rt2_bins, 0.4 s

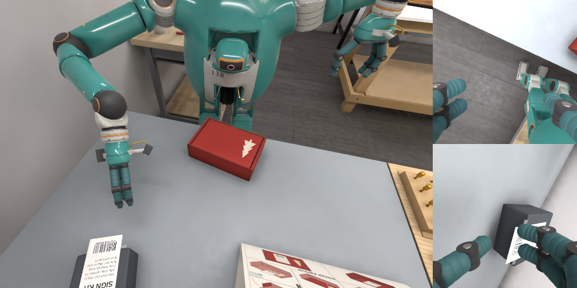R 600 -258 122, 68 15 -72, 62 41 67, 26, tips 0 -22 145, 12 21 147, -12 21 146. L 250 342 304, 0 0 -100, 18 -98 0, 79, tips 0 48 146, 12 -47 147, -12 -47 147. Base. Camera 800 -24 607, -63 -2 -78, -6 100 2

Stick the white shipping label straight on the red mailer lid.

0 158 100 128 170 120 92 203 128 128 128 128 128 128 128 128 128 128 128 128 128 128 128 95 128 128 128 128 128 128 128 128 128 128 128 128
